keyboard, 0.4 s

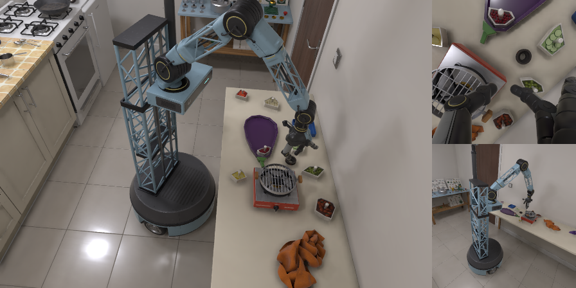R 428 1108 1004, 4 100 4, 85 -6 53, 26, tips 0 -26 176, 30 121 160, 0 23 178, -30 120 161. Base. Camera 1278, 3 72 69, 100 -5 0

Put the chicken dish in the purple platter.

> d64 f9 s88 q18 index 0 1 -1 ring 0 -1 1
